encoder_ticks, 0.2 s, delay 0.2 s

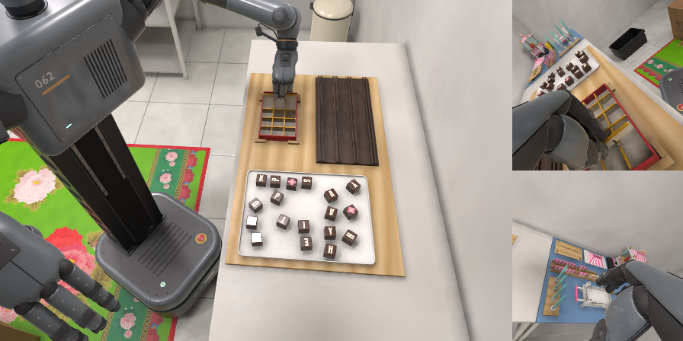R joints 28 76 17 119 -102 102 -148, 461 -258 456, 1 -1 -100, 100 0 1, 96, tips 17 -13 122, 29 106 123, 6 107 125, -18 107 121. L joints -44 55 29 114 99 -72 -76, 291 493 67, 0 0 -100, -49 87 0, 0, tips 17 -39 123, 24 -54 124, 6 -53 124, -14 -42 57. Torso joints 712. Camera 731 -229 890, -34 44 -83, 82 57 -3
2362,2915,2245,3401,887,3213,359,96,17,-13,122,29,106,123,6,107,125,-18,107,121,1546,2673,2380,3344,3176,1226,1182,0,17,-39,123,24,-54,124,6,-53,124,-14,-42,57,712

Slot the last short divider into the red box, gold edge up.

2359,2915,2247,3401,886,3213,359,96,17,-13,122,29,106,124,6,107,125,-18,107,121,1548,2674,2375,3340,3174,1227,1182,0,18,-50,119,23,-47,122,6,-48,121,-13,-42,57,712
